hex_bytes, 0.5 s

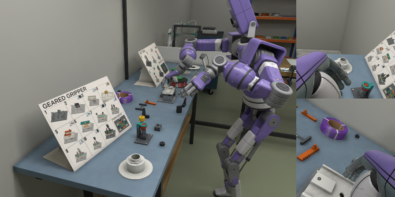R 149 585 1543, -3 100 -9, -95 0 31, 65, tips 15 7 124, 24 87 125, 6 87 125, -10 43 55. L 170 432 1093, -68 70 22, 31 0 95, 37, tips 15 -21 124, 24 -72 125, 6 -73 125, -10 -40 66. Base. Camera 657, 0 39 92, 100 0 0

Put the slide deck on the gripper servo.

7F47FF8918008008007B28008008008008008008008008008008008008008008008008008009D2800800800800800800800800800800800800800800800
